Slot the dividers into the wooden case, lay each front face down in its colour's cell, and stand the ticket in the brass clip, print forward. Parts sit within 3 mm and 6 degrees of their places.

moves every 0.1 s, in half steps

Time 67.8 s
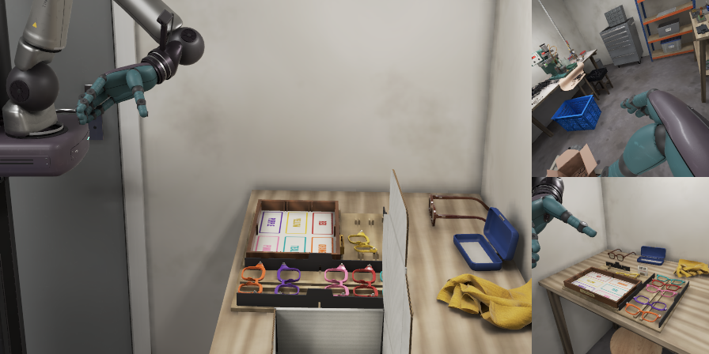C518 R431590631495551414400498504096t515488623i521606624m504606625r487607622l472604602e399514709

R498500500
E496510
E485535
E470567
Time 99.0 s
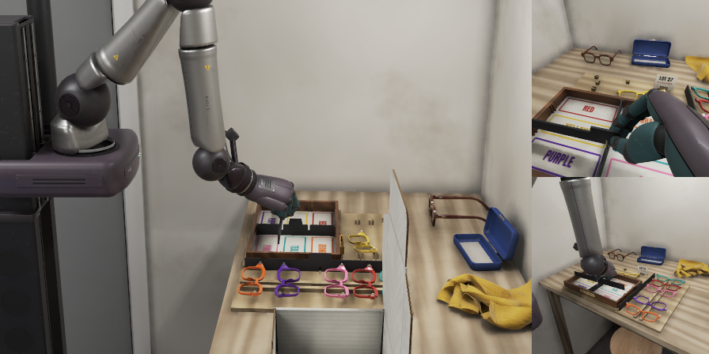C518 R510660687516581557599490487000t515540624i523553625m506552625r490543556l478542551e465537660

hold
hold
Ri499492497m499490494
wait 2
R498500501
R500502500500502500500
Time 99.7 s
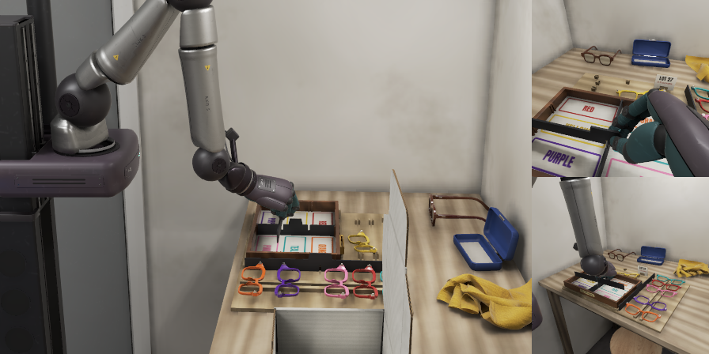C518 R510660688516581557599490487000t515540624i524553626m506552625r490543556l478542551e465537660

hold
R500504500
R497504499
R497506499
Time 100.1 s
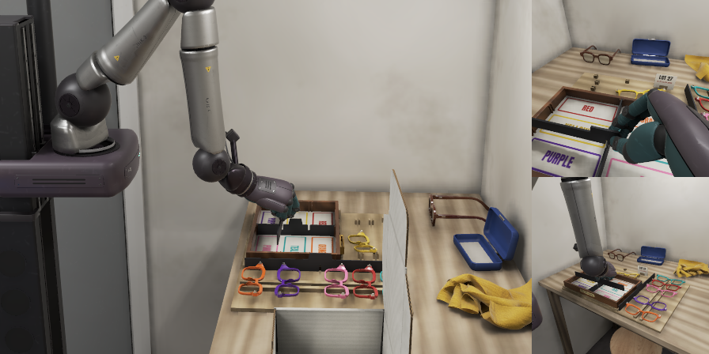C518 R510661688516581557599490486000t515540624i524553626m506552625r490543556l478542551e466537660

R497506499
R498506501
hold
hold
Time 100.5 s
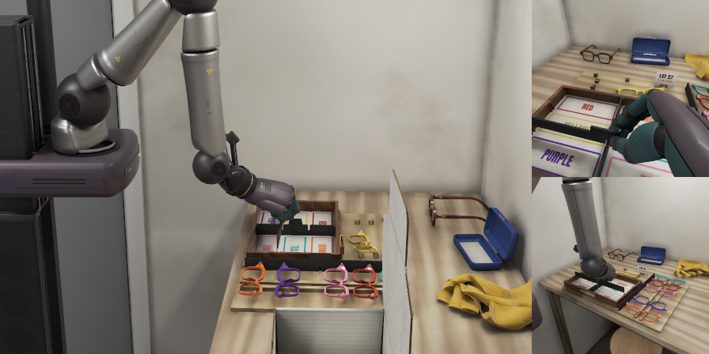C518 R510662688516581557599490486000t515540624i524553626m506552625r490543556l478542551e467538660

hold
R497498499
R497496499497498499500
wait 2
R497498499498498501500
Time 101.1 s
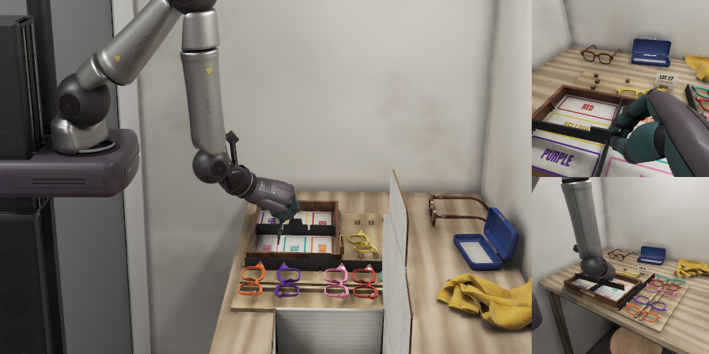C518 R510662688516581556599489487000t515540624i524553626m506552625r490543556l478542551e467538660

hold
R498498501
R498500501
hold
hold
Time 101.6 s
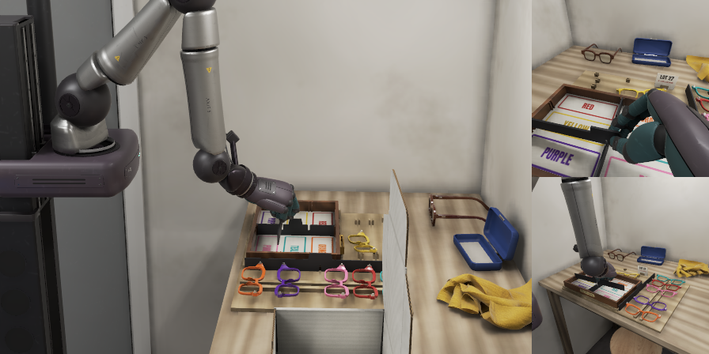C518 R510662688515581556599490488000t515540624i524553626m506552625r490543556l478542551e467538661

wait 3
R498500501
R501502502
R501504502502498499500
R501506502504498499500
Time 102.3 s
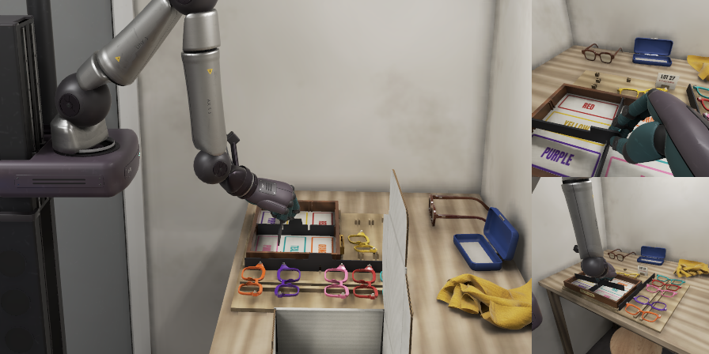C518 R511663688515581556599490488000t515540624i524553626m506552625r490543556l478542551e467538661

R497506499506500498500
R497506499506500498500
R497508499506500498500
R497508499
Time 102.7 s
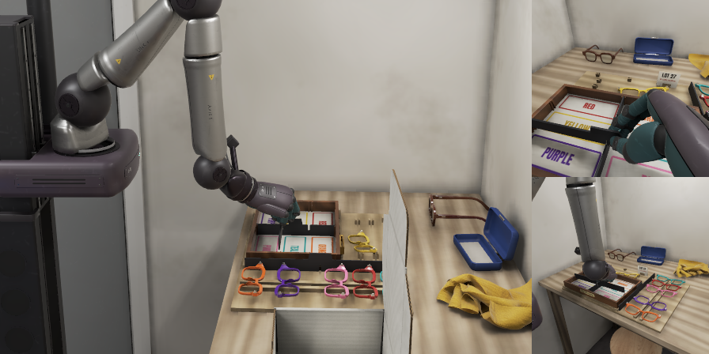C518 R511664688516579559599489488000t515540624i524553626m506552625r490543556l478542551e469541659

R497510499504500501500
R497510499504500501500
R499512496504500501500
R499512498504500499500e514518498
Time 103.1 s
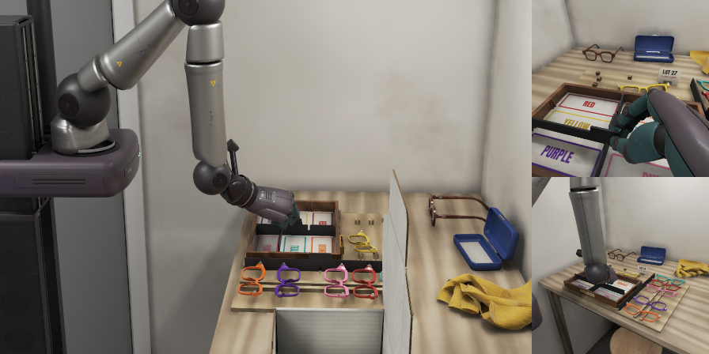C518 R510666687515578561599490488000t515540624i524553626m506552625r490543556l478542551e470543657

R499514498
R497514499
R497514499
R497512499
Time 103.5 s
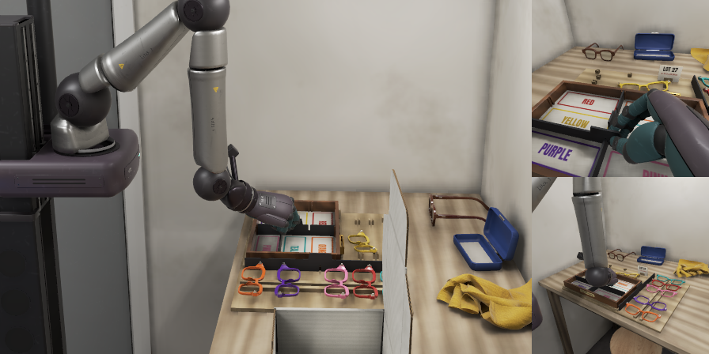C518 R510668687516577561599489488000t515540624i524553626m506552625r490543556l478542551e472546656

R498512501
hold
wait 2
Rt500512495i498494497m500493496
R498498501t500504499i500498499m500498499
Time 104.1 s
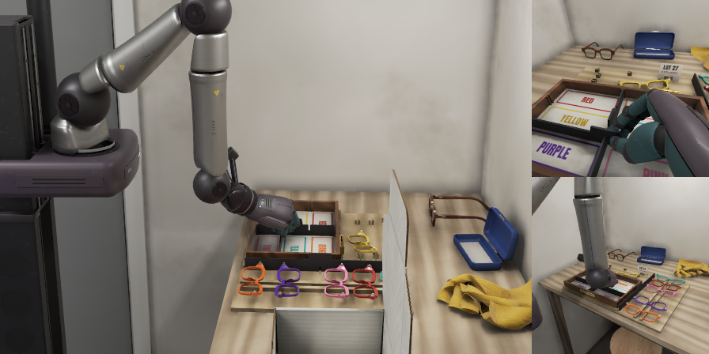C518 R510670687516577562599489488000t515540624i524553625m506552625r490543556l478542551e473547656

Rt500499500i500501500m500501500
R499492498t500499500i500501500
R501474496499498498500t500497500i500503500m500503500
R507452489497492497500t500495500i501508500m500506500r500500501l500500501
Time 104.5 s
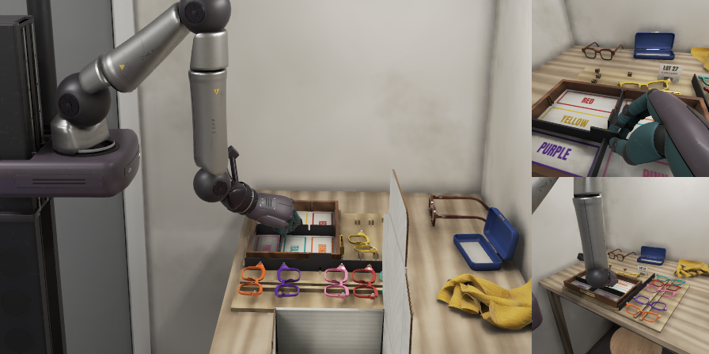C518 R511668687516577561599489488002t515537624i524554625m506554625r490543556l478542551e472546656

R523442474491478492500t500494500i500507500m500507500r500499502l501498503
R539446456483462486500t500496500r500498506l501497504
R548462445477450482500t500499500r500499504l500499504
R549474442475444481500l500499502
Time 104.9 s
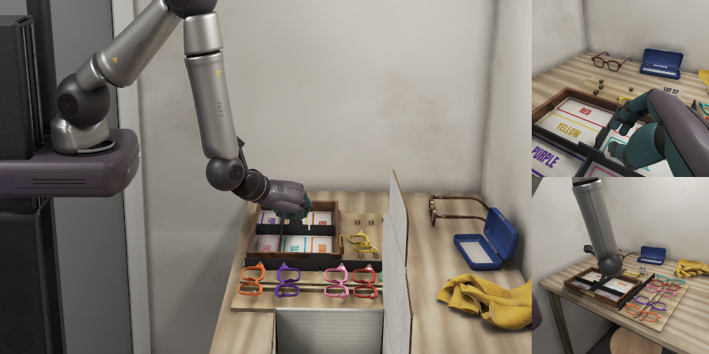C518 R516660681510581557598482507014t515532624i524561625m506561625r490541561l478540555e466539656

R546484446475440481500r500500502l500500502
R542490449474438479500
R539494452474438479500r500500502l501500502
R538496454474438479500r500500502
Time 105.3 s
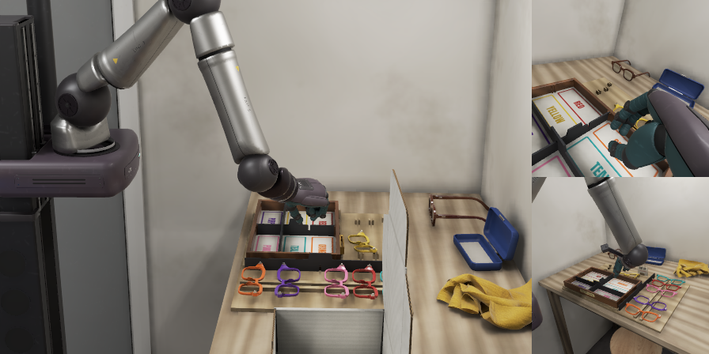C518 R524658672502588547586475544014t515532624i524561625m506561625r490541563l478540557e468542655

R539498456472440479500r500500502l500500502
R539498456472440479500r500500502l500500502
R539498456474440479500
R539500456474438479500r500499501
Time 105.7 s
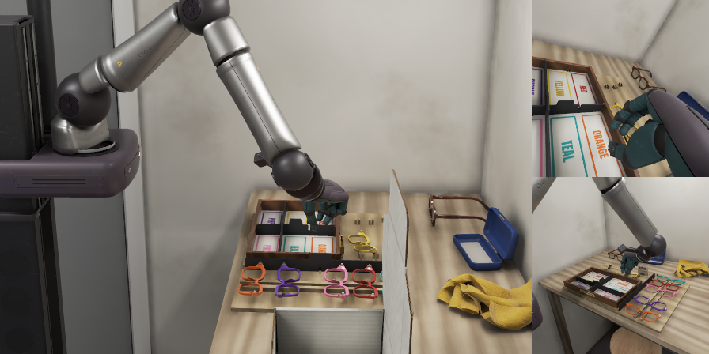C518 R530658664499595532562475575014t515532624i524561625m506561625r490541565l478539559e473547655

R540502456474438479500r500499501
R540506454474440479500
R541510451477444480500
R541514451477450482500
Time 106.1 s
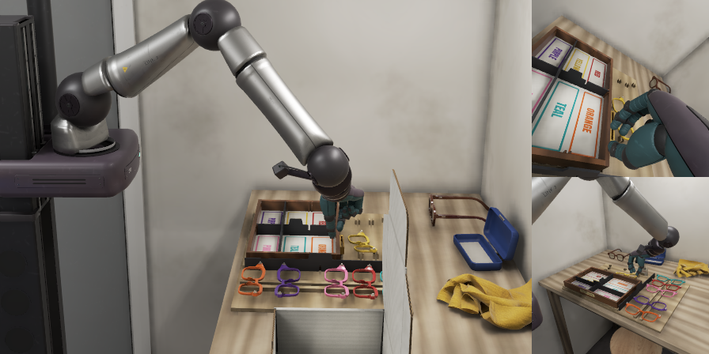C518 R537659655502598518528482594014t515532624i524561625m506561625r490540566l478540559e478555656

R538520454483458485500
R533526458486468488500
R522530470491478492500
R513530481494488495500
